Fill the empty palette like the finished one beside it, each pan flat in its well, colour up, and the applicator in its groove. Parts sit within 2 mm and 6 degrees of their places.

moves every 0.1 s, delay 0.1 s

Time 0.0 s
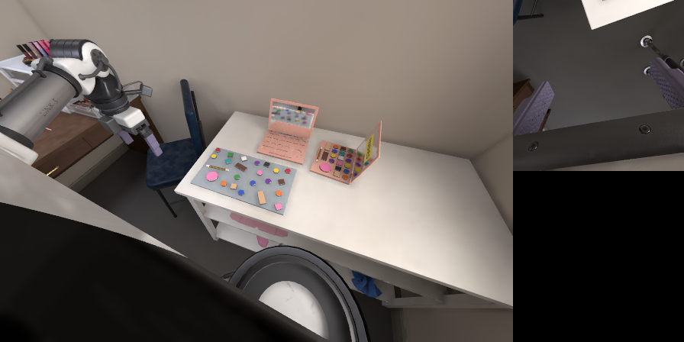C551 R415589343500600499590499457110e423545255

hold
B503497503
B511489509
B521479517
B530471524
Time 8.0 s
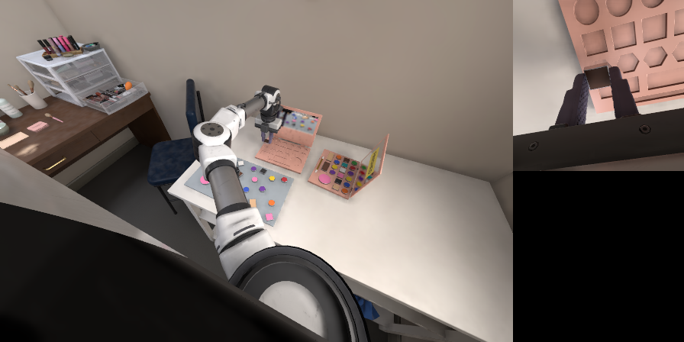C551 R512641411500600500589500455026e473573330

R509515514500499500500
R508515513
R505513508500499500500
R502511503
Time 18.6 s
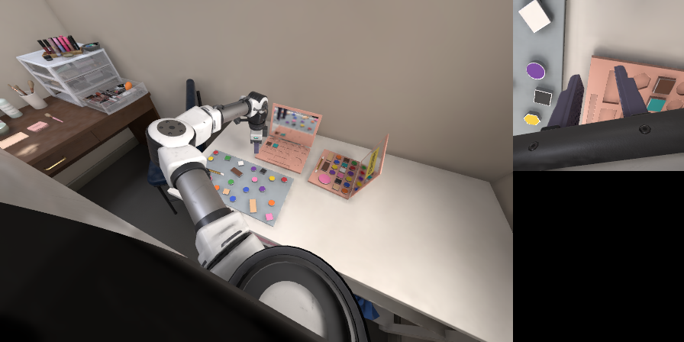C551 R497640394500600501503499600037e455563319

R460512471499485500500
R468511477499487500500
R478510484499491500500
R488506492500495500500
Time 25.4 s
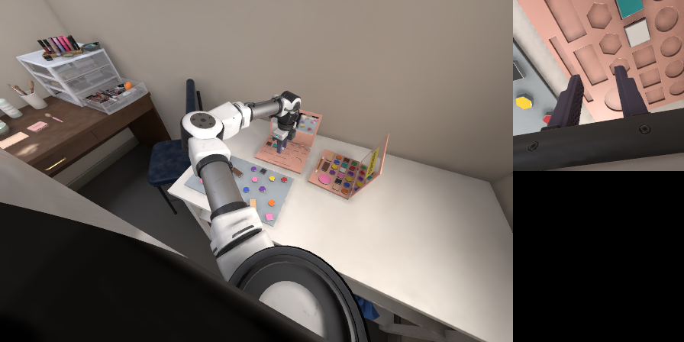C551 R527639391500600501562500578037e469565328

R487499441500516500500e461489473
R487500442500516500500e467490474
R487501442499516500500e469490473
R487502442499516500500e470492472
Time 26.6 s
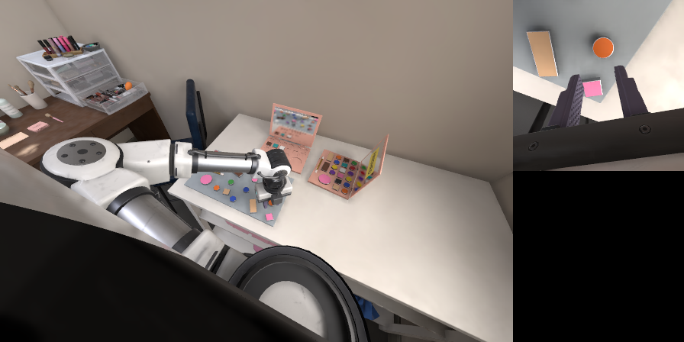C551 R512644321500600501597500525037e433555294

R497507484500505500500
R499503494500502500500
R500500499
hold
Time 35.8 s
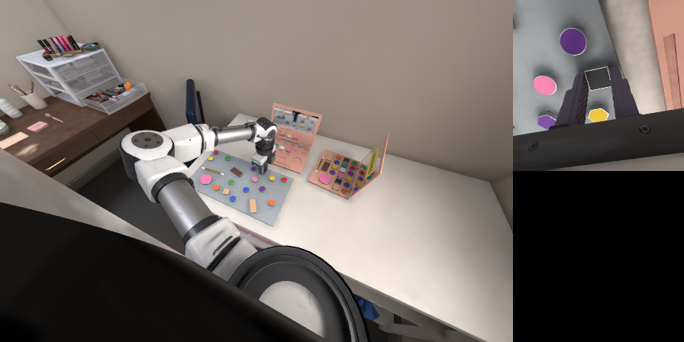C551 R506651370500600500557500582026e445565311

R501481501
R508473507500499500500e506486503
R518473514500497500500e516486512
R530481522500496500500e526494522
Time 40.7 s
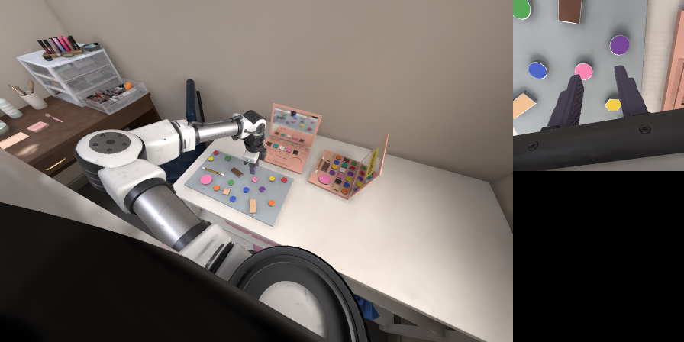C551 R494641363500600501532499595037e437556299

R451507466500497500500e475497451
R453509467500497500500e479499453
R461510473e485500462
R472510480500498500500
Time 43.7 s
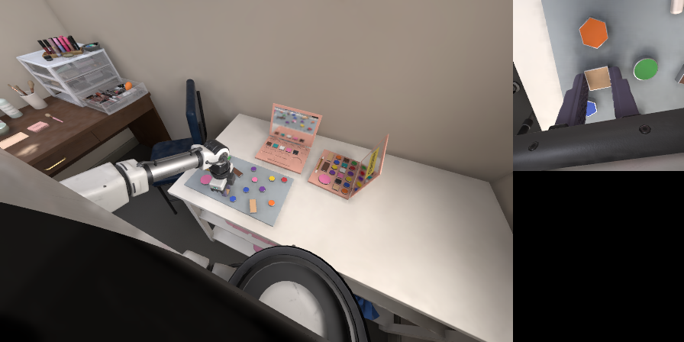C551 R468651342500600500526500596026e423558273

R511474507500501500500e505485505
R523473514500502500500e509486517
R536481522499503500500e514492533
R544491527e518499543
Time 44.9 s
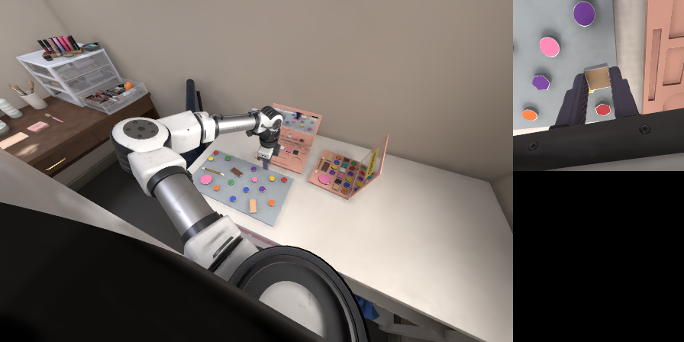C551 R512640370500600500536500593026e446557311

R548503529500502500500e542510533
R548503529500502500500e544511530
R548504529501503500500e545512527
R548505529500503500500e548514525
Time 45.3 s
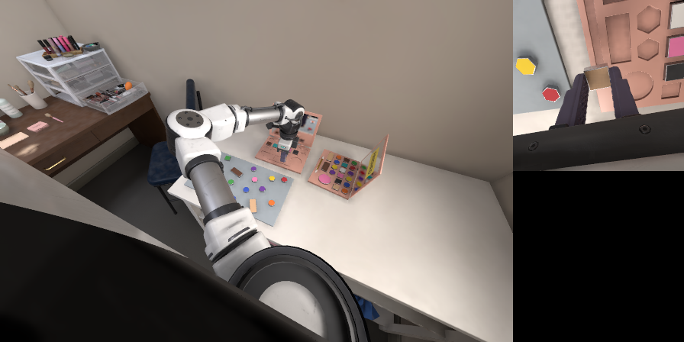C551 R532641383500600499539501592026e464561324

R548507529500503500500e551513522
R546509528500503500500
R536511523
R525511516501501500500
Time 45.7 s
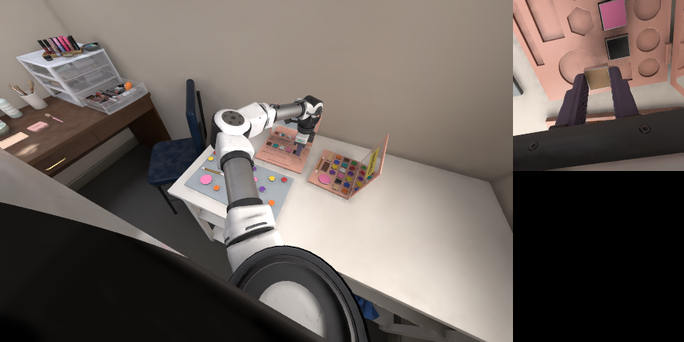C551 R551643394500600499543501590026e484567334

R513506509
R505502503
hold
hold
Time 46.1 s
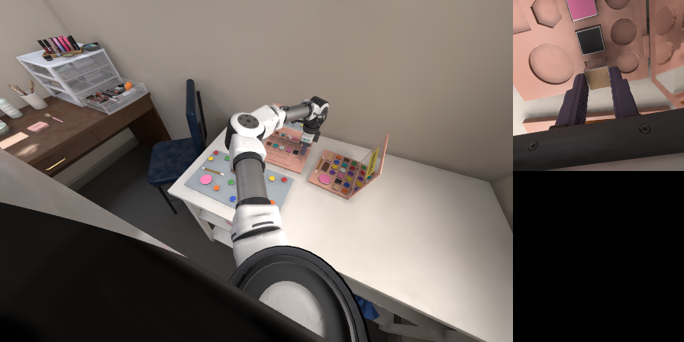C551 R556646397500600500543500590026e493571336

hold
R500506500
R500512500
R500514500
R500510500
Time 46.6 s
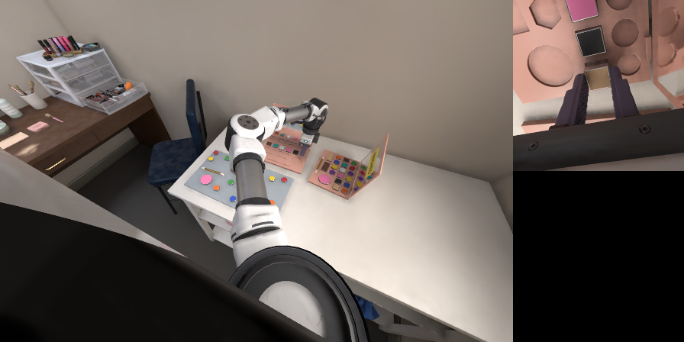C551 R556648397500600500543500590026e493572336

hold
hold
R500500500
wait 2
R500500500500500500510
R500500500500500500505
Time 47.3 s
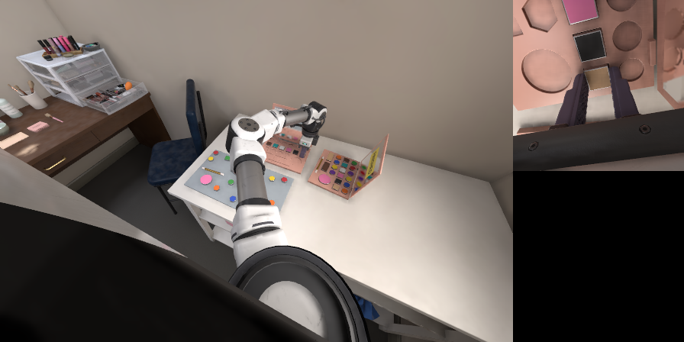C551 R556650397500600500543500590026e493574336

hold
hold
hold
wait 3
R500491500
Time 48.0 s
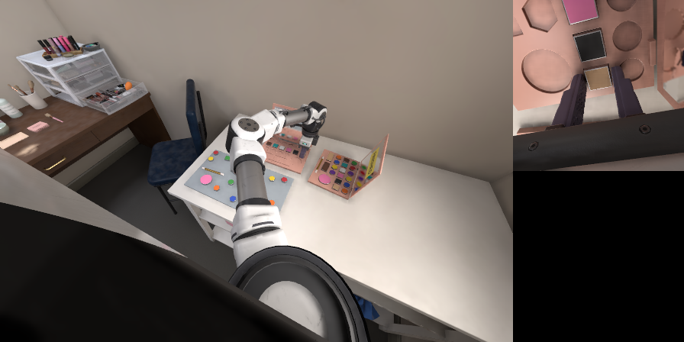C551 R556650397500600500543500590031e493574336

R498481499500501500506e497486499
R487473495501506501500
R474473488502512503500
R460481482503515504500
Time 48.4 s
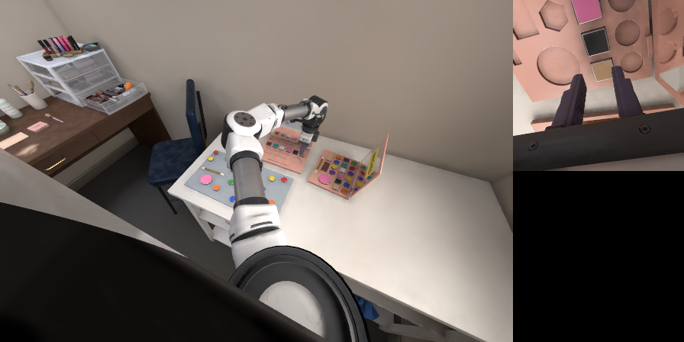C551 R552643396499600501548500588031e491569335

R452490478503515504500
R447496476503515503500e449483478
R447498475503515503500e451484475
R447499475503514504500e454483472
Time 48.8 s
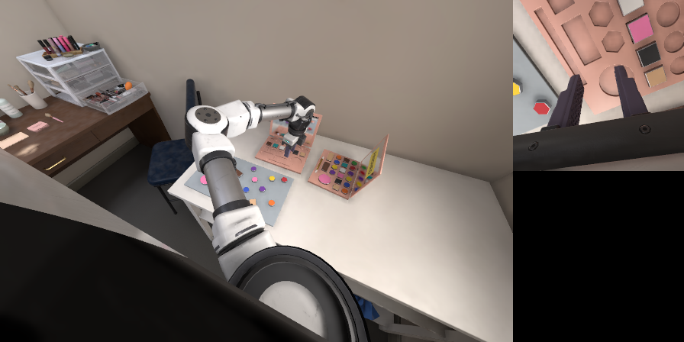C551 R533639387494600506565499576037e472562329

R448500475503514504500
R448501475503514503500
R448501476504515503500
R448502476504515503500e460491460
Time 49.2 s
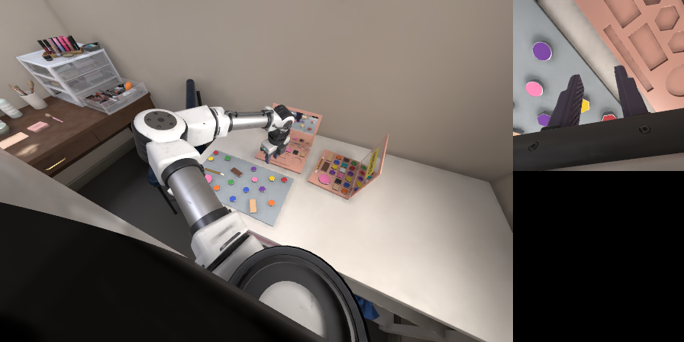C551 R512640376491599512579499561037e453556316

R448503476504514503500e463490457
R448504476504514502500e465492454
R448505476504514502500e467494451
R449507476504514502500e470495449
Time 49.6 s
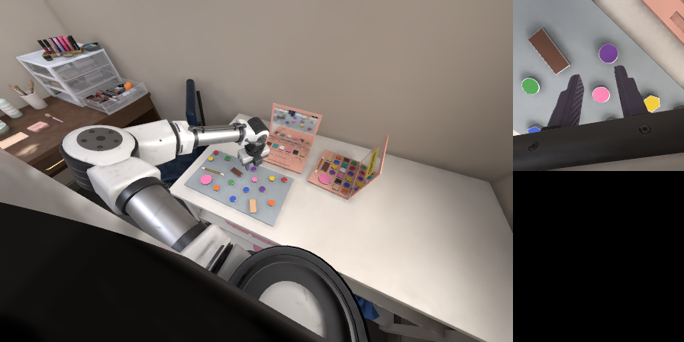C551 R491641366491598520590499544037e438553299

R452509477504514502500
R460510481503512502500
R471509487502508502500
R485506493501504501500
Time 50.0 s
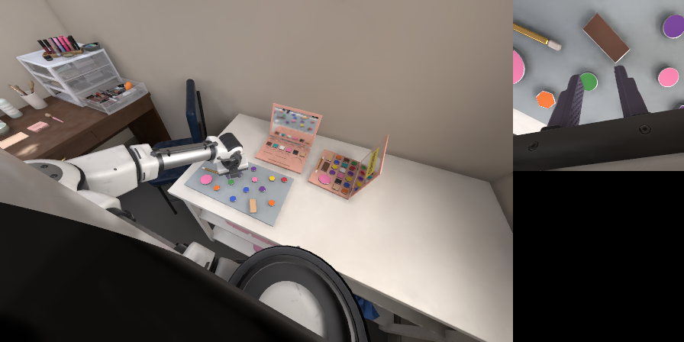C551 R473645357493596526596500527037e427552279

hold
hold
R501500501500500500500
hold
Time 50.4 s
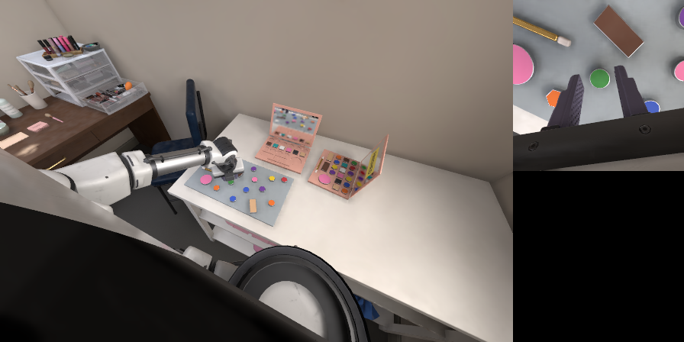C551 R471646356493596526597500525037e425553275

R500503500
R499510499
R499514499
R499513500
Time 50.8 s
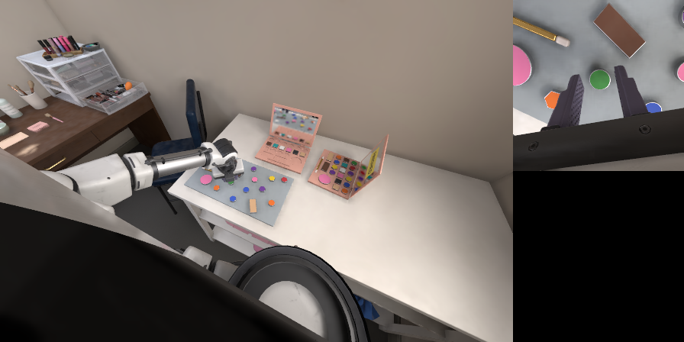C551 R471648356493596526597500524037e425554276

R500509500
hold
R500501500
hold
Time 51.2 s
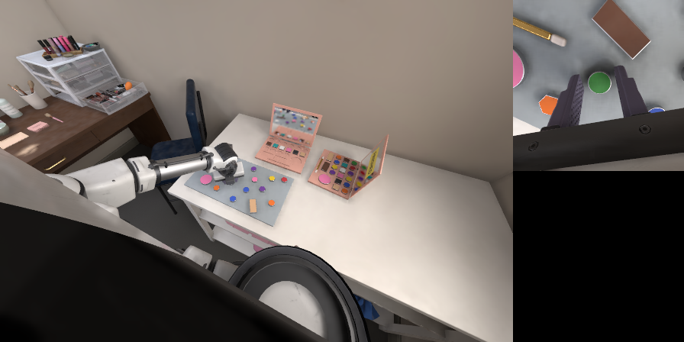C551 R470651356493596526597500525037e425557277

R500500500500500500487
R500500500
hold
hold
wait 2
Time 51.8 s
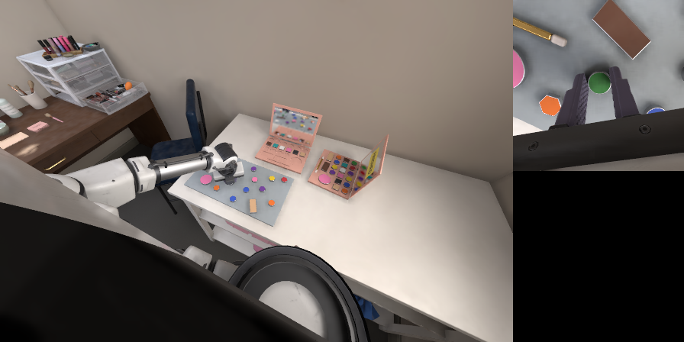C551 R470651356493596526597500525026e425557276

hold
R500500500500500500497
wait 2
R500491500500500500495e501492498
R501481502500501500500e503485498
R508473512500505500500e506484505
R517473524500510500500e509489516
R526481537500513500500e513498530
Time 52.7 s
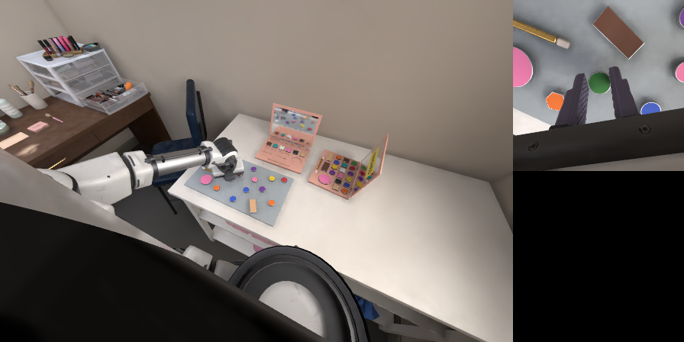C551 R471645358494596527598500522025e426553277

R532491545500514500500e517507541
R535497549500514500500e521512546
R535498549500513500500e524514546
R535500548501513500500e526514543
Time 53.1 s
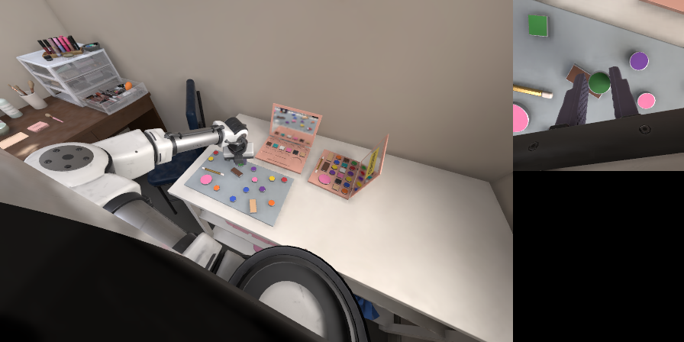C551 R483640375499596527600500503025e432554291

R535501548501513500500
R534503549501513501500
R534503549500513501500
R534505548500513500500e539519539
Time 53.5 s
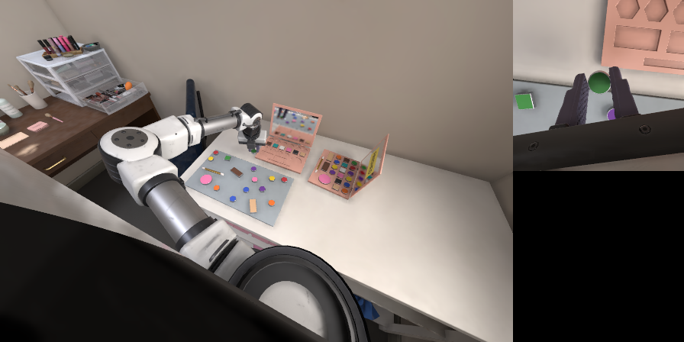C551 R497639395504596527599500485025e444560309

R534506548500513500500e542519536
R534508548501513500500e546520534
R532510547501512500500e548523530
R526512538501510500500e544522525
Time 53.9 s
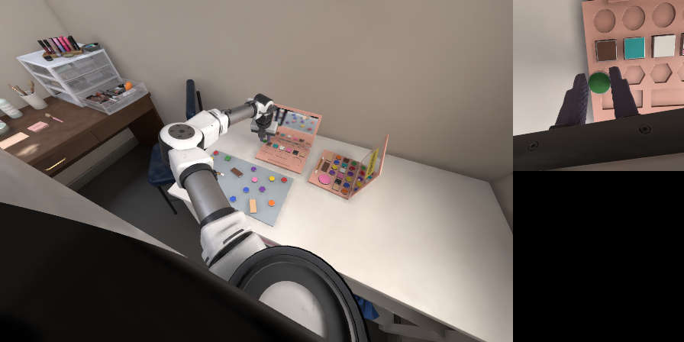C551 R511641414509596525594499467025e461569324

R518511527501507501500e535517518
R509507514501504501500e519510508
R503502506e507502503
hold
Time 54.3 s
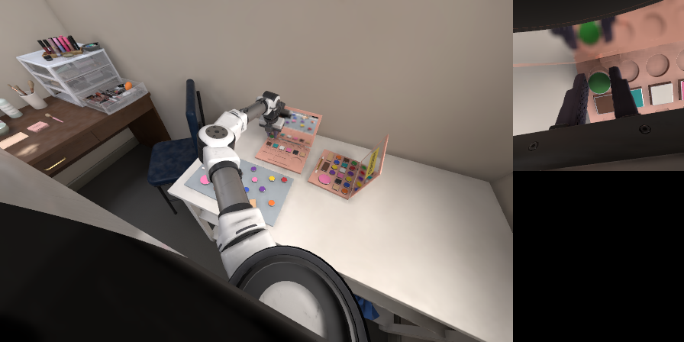C551 R520645426512596525590500457025e475576331

hold
hold
R499505499
R498510499499500501500
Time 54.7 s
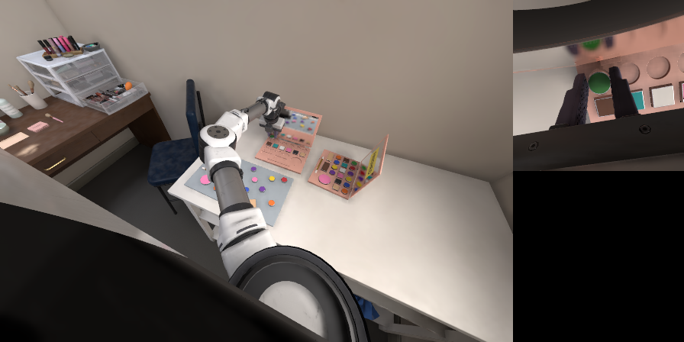C551 R520645427512596525590500456025e475576331

R498512499
R499509500
R500505500
hold
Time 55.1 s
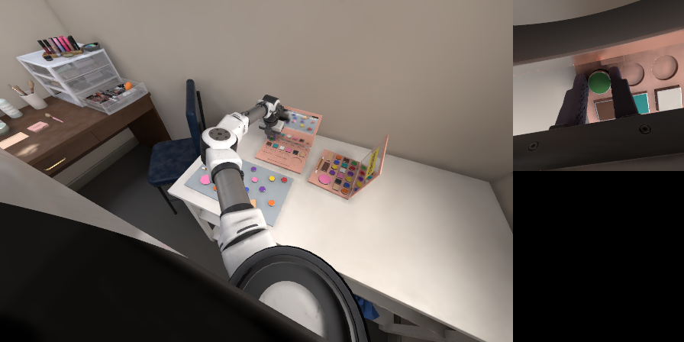C551 R519649426511596524590501457025e476578331

hold
R500501500500500500510
R500501499500500500505
hold
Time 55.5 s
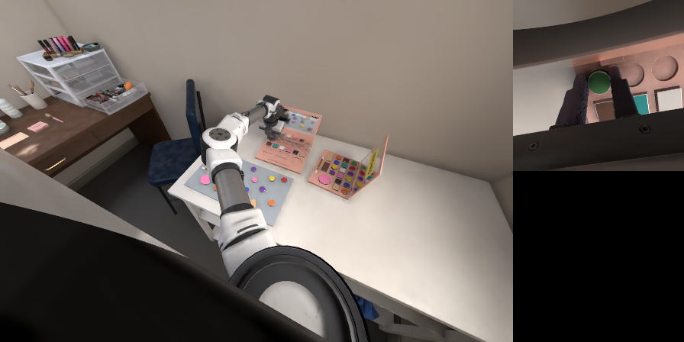C551 R519649426511596524590501456025e476578331

hold
R500501500
hold
hold
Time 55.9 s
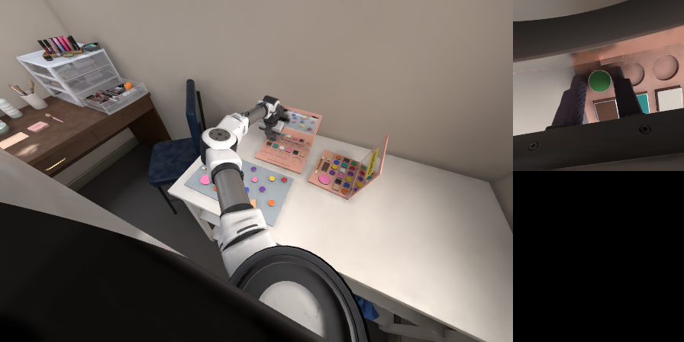C551 R519650426511596524590501457030e476578331

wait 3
R500490500
R499481498500500500506
R494472488500501499500
R488472476500502499500e467477484
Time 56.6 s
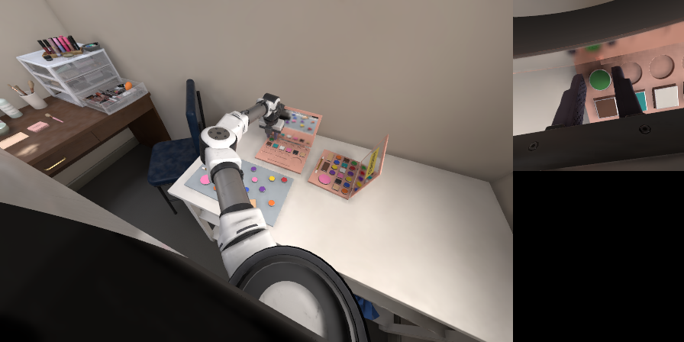C551 R519646426511596524590501456030e475576331

R482480463500502499500e456475476
R479491454500502500500
R477499449500502500500
R477502448500503499500e455490465
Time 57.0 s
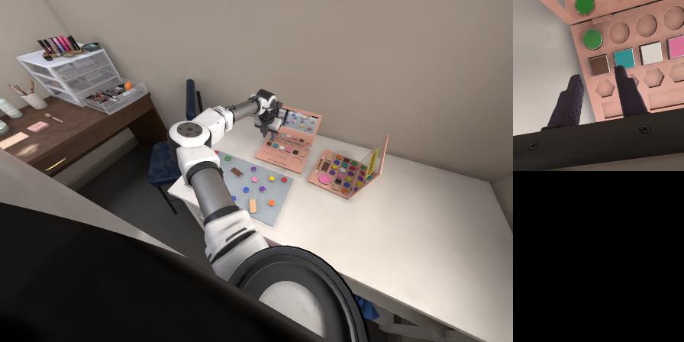C551 R513639413512596524589500454036e460568323

R477504448500503499500e459489463
R477507449500503500500
R477510450500502500500
R479512452500502499500e470497463
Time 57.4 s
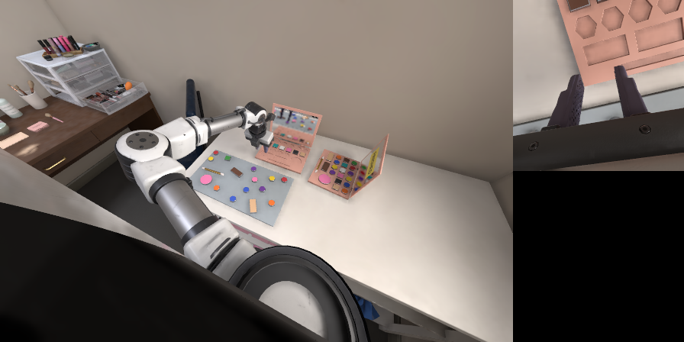C551 R504640392513596524587501451036e443564308

R483512461500502499500
R487510472
R494507485
hold
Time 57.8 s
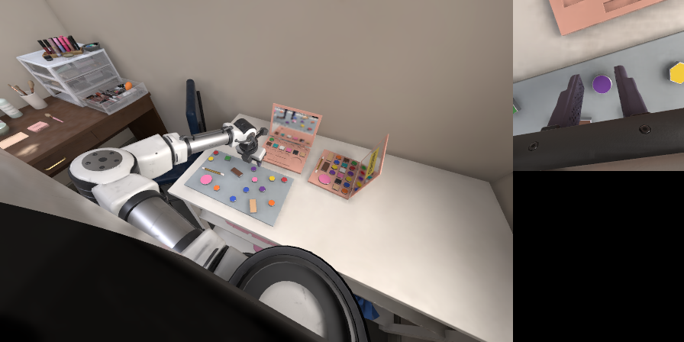C551 R497645376514596524586500449036e433563296

hold
R500500500
hold
R499503501
R499509503
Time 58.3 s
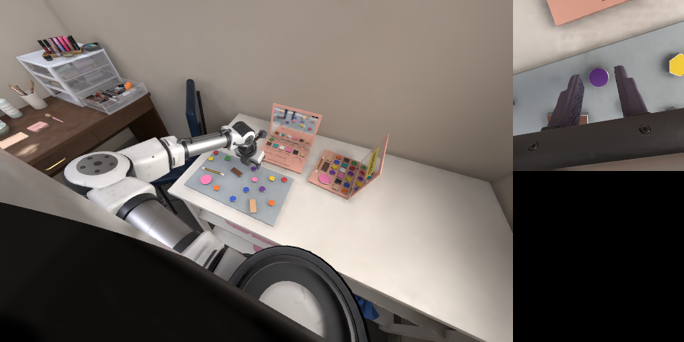C551 R496646374514596524586500449036e432564295

R500514503
R501514502
R500509501
hold
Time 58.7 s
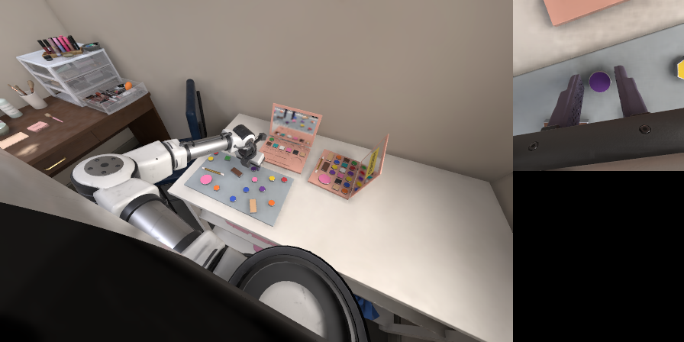C551 R496650375514596524586500449036e432566296

hold
R500500499
R500500499500500500487
hold
hold
